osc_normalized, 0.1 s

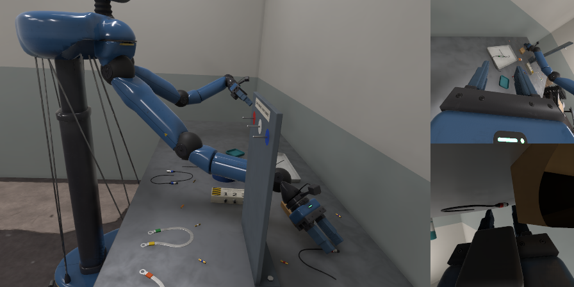R 629 -768 27, 38 -77 -50, 89 45 -1, 42. L 730 145 234, 23 -90 -37, -75 -41 52, 56. Base. Camera 135 -1260 520, 27 90 -34, 96 -27 5

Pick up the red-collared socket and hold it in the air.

[0.002, -0.001, -0.020, 0.000, 0.000, 0.000, 0.11, 0.000, 0.000, 0.000, 0.000, 0.000, 0.000, -0.18, 0.000, 0.000, 0.000]
